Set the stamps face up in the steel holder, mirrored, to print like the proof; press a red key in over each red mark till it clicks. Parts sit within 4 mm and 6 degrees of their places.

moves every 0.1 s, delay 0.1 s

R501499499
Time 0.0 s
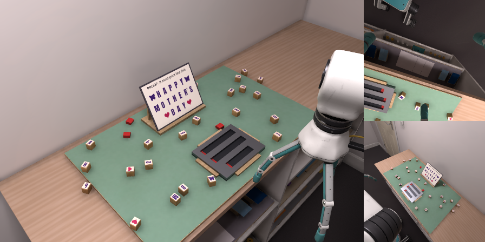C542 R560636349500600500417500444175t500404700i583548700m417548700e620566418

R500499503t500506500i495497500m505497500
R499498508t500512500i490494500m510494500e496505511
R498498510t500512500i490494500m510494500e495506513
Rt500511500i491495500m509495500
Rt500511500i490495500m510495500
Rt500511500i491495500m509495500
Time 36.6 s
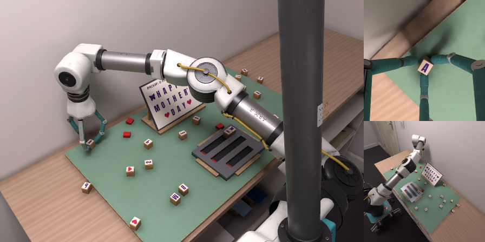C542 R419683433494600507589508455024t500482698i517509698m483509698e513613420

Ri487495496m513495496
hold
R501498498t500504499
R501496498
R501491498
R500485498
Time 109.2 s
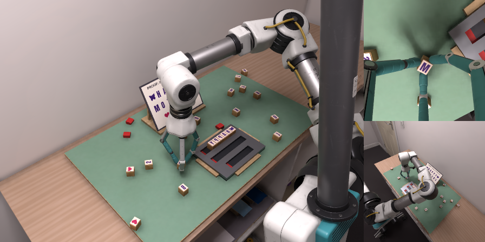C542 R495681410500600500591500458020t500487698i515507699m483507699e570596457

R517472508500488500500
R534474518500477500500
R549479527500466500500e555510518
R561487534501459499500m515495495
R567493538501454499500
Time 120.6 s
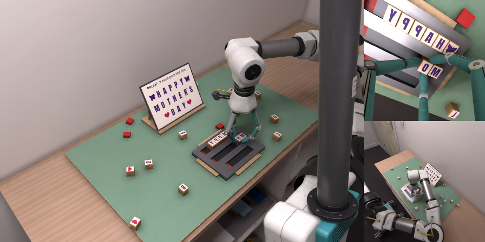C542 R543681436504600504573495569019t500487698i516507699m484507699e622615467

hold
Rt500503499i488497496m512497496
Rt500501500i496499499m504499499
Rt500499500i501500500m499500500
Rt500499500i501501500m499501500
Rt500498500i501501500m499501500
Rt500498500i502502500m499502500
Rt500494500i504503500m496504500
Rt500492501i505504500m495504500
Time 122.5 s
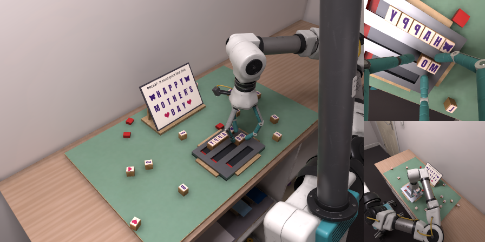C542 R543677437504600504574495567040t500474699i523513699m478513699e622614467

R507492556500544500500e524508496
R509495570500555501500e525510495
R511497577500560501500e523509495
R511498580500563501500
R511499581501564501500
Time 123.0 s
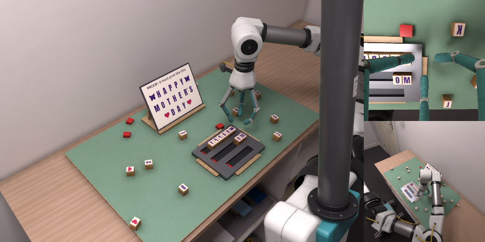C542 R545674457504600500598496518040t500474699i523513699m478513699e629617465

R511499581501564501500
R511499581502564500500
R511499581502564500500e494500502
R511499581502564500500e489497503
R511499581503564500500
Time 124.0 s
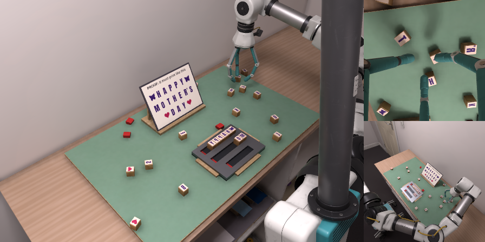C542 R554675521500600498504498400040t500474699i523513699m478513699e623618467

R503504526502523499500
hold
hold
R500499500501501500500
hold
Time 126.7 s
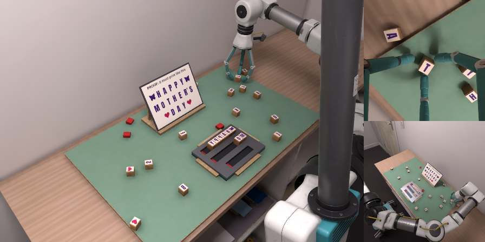C542 R555683533499600500470500404039t500475699i523513699m478513699e619621469

Rt500504499i494496498m506496498
Rt500502500i498499500m502499500
Rt500504501i497498501m503498501
Rt500503501i502502501m498502501
Rt500500499i499500500m501500500
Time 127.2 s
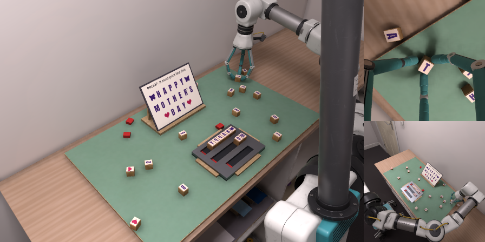C542 R555683533499600500470500404026t500482699i518510700m483509700e619621469

R500499498t500503498i493497497m507497497
Rt500509497i486492496m514492496e496499501
Rt500511497i484491495m516491495
Rm515493495
Rt500507498m515494495
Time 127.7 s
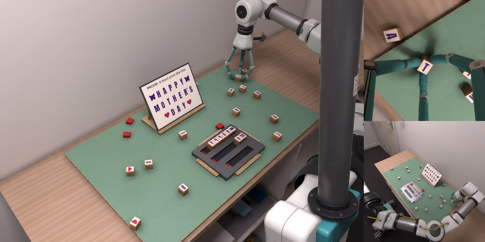C542 R555683533499600500470500404019t500487698i516507699m484507699e619620469

R500496498i485494495
R500492498
R500487498
R500481497500499500500
R499475489500494499500
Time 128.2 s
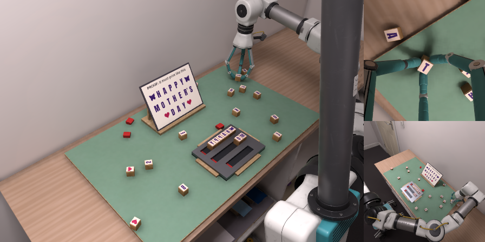C542 R555682533499600500470500404019t500487698i516507699m484507699e619620469

R497471478500485499500
R493473458500470499500
R491478439500456500500
R489486425500445500500e530502492
R488492417500439500500e527503493
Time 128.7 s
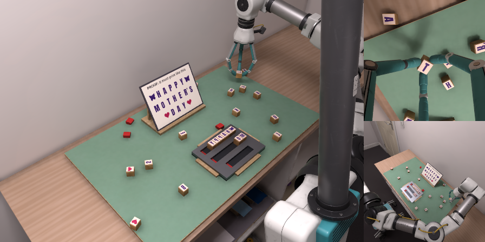C542 R554673523500600500495500400019t500487698i516507699m484507699e623617467

R486496414499437500500e522504494
R486498413499436500500t500506498i484495495m516495495e517503495
R486498413499436500500
R487499413499435500500
R487499412499435500500
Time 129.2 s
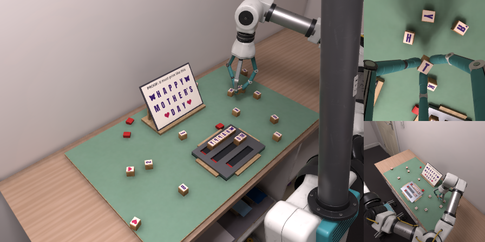C542 R548671491500600501571501429019t500487698i516508699m484507699e632617465

R487499412499436499500
R486499413499436499500e490496503
R486499413499436500500e486492503
R487502415499437500500e480492504
R488505419499440500500e477492505
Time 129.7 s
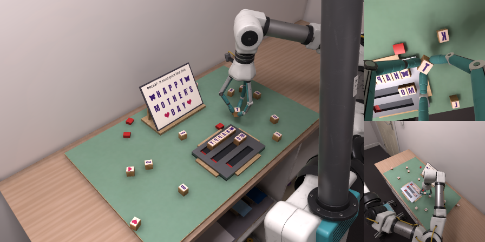C542 R543671458500600501600500508019t500487698i516508699m484507699e629616465

R490509432499450500500e477495505
R493509449499462500500e481498504
R496507469499477500500e491500503
hold
R499501493
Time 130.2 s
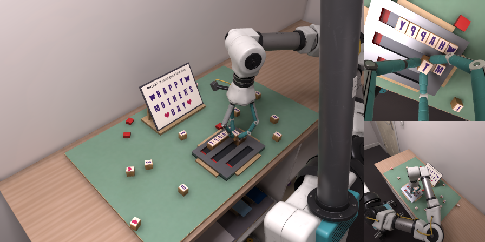C542 R539674434500600501575500566019t500487698i516508699m484507699e620613467

hold
R500499498t500506499m517496495
hold
R500499499
R498503498501499498500
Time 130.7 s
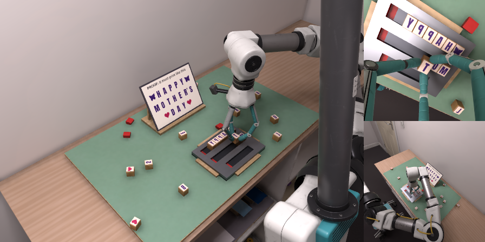C542 R539675432500600500572500569019t500488698i516508699m484508699e620612467

R497508497502498497500
R497512497503498497500
R498512498
R500511499501499499500
R500510499t500505498i483496494
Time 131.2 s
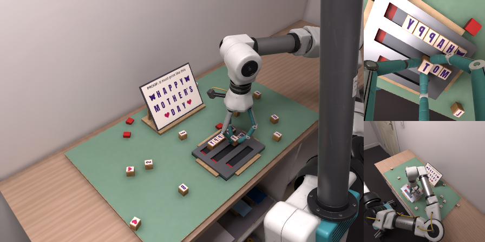C542 R538678432502600502571497570019t500488698i516508699m485508699e616612467

R501508499
R501506499
R501504500
R501501500
R501500500
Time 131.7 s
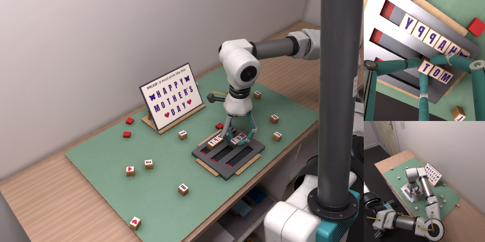C542 R539681432503600502571496571019t500488698i516509699m484508699e616614468

hold
hold
hold
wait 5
R500499500t500502500i492497498m509498498
Rt500501500i500500501m500500501
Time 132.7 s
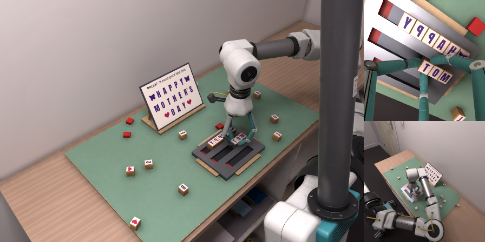C542 R539681433503600502571496571019t500488698i516509699m484508699e617614468

Rt500499500i501501500m499500500
Rt500498499i501501499m499501499
Ri502501499m499501499
Rt500497500i502502500m499502500
Rt500491501i506504500m495505500
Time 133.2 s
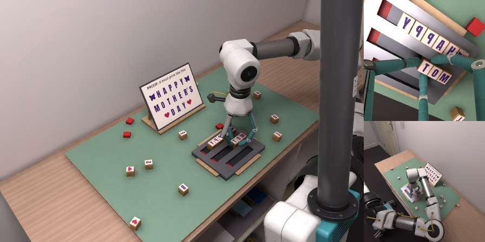C542 R539681433503600502571496571025t500485697i518510699m481509699e617614468

Rt500490502i504503501
Rm497502500
Rt500497501i502501501
R499497498t500498500
R499493498i503501500
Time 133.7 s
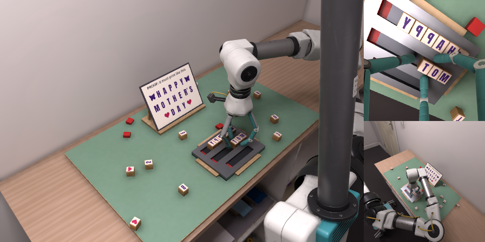C542 R539681433503600502571496571038t500475699i521512699m477513700e617614468

R500488498
R500484498
R500483501500505500500i499500500
R498484505501515500500i499500500
R496487511501529500500e503494497
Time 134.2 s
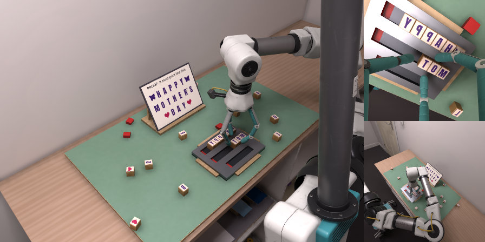C542 R539677433503600502572496569040t500474699i523513699m477513700e617613467

R494491519501544500500e505494497
R493494526501554500500e506495497
R492496532502560500500
R492498534502563500500
R493498535502564500500
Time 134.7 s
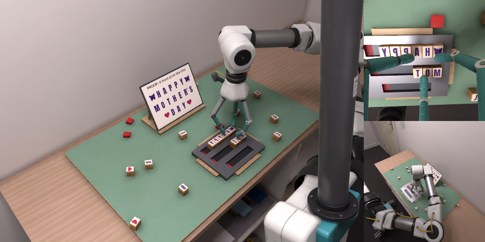C542 R537674442504600501599496514040t500474699i523513699m477513700e618610466

R494499535502564500500e503500499
R495499535502564499500e502496498
R495499535502564499500
R495499535502564499500
R495498536502564499500
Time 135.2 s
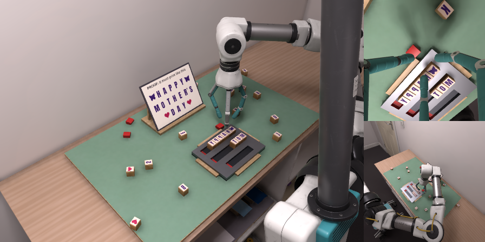C542 R534674456505600499575495434040t500474699i523513699m477513700e619610466

R496498536501564498500e499499500
R496499536501564498500e497498500
R496499536500565498500e497498500
R496499536501565498500e497498500
R497499536500564498500
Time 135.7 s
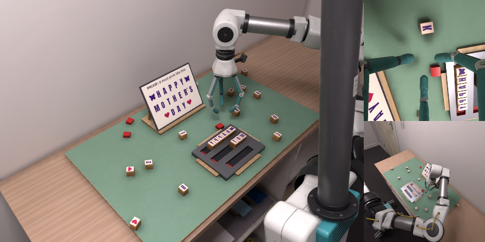C542 R533674470505600495499495400040t500474699i523513699m477513700e618609466

R497499536500564499500
R497498536500564499500
R497498535500564499500e495500501
R497499535499564499500e495500501
R496499535499564499500e495498500
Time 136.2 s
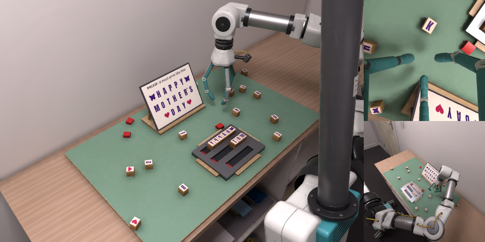C542 R531674484501600491423495436040t500474699i523513699m477513700e617608466

R496499535499564500500
R496498535499562500500
R495498534499558500500
R495498534499546500500
R493498534500530500500
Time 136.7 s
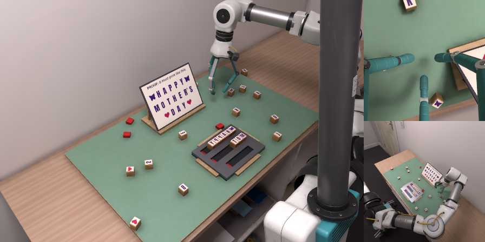C542 R529674498494599491401495513040t500474699i523513699m477513700e615608466

R491498534501516500500
R489499533
R487499532
R484499530
R480499527
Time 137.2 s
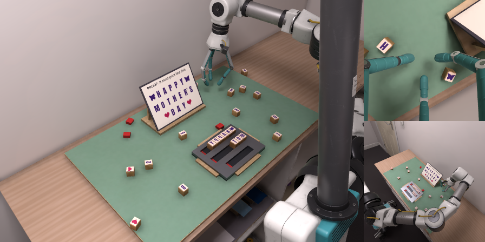C542 R525674512493599492405496532040t500474699i523513699m477513700e607608467

R475499522
R471500513
R469502503
R471505496
R477506493
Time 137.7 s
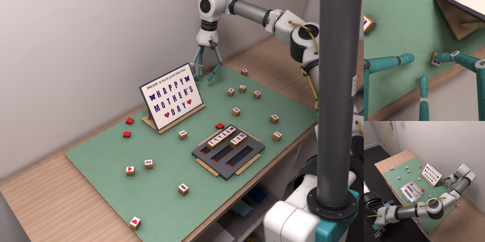C542 R515675519493599492405496532040t500474699i523513699m477513700e592610468

R485506493
hold
R497501496
hold
hold
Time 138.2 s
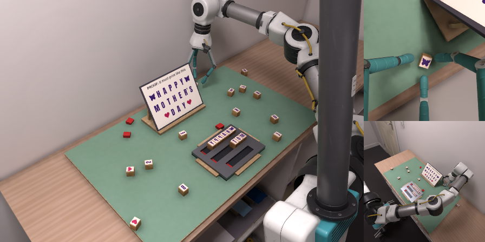C542 R510677518493599493405495532040t500474699i523513699m477513700e587611468

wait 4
R501498498
hold
hold
hold
R500505498
R500512498
R500517498e498507502
R500516498
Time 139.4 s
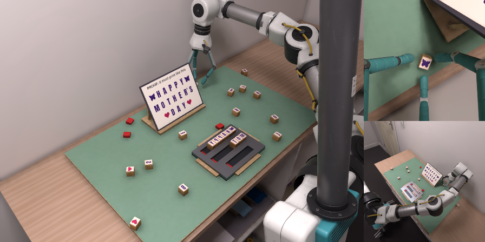C542 R510678517493599493405495532040t500474699i523513699m477513700e588612468

R501511497
hold
hold
hold
hold
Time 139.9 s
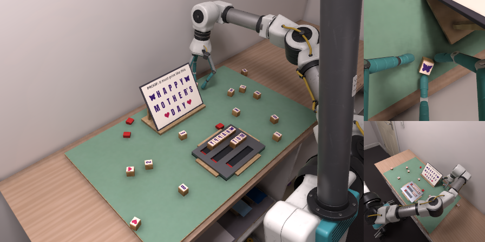C542 R510683517493599493405495532040t500474699i523513699m477513700e588612468

Rt500502500i498499500m503499500
Rt500508500i493496500m508496500
Ri494496500m506497500
Rt500504499i494496498m506497498
Rt500507497i490494496m511494496
Rt500508497i487493495m514493495
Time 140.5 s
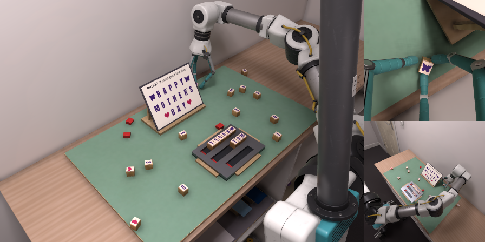C542 R510683517493599493405495532026t500482699i517509699m483509699e589612468

Rt500507498m513494496
Ri487495496
R500498499
R500496499
R500493499
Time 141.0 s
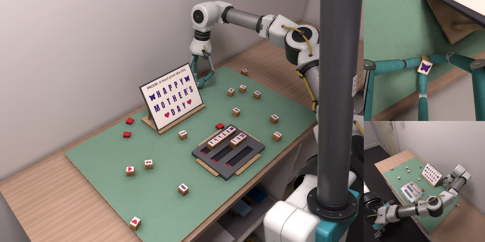C542 R510683517493599493405495532020t500486697i517507698m484506698e589612468

R500487498m513497496
R501481498i487496496
R504474499
R509470499
R517473498
